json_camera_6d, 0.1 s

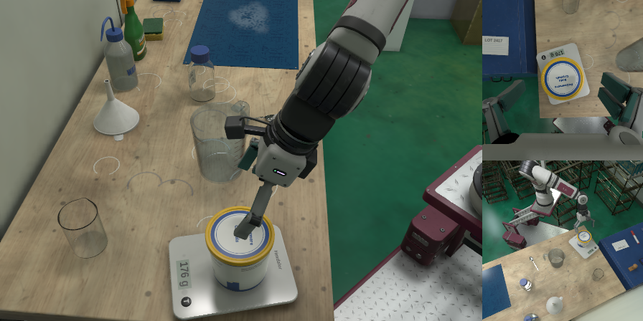R 6 61 674, -40 62 67, 12 -69 71, 120. Camera 1631, 0 -71 -71
{"arm": {"position": [0.006, 0.061, 0.674], "rotation": [-0.907, -0.371, -0.201, 0.124, -0.689, 0.714], "gripper": 0.120}}

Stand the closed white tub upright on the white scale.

{"done": true}
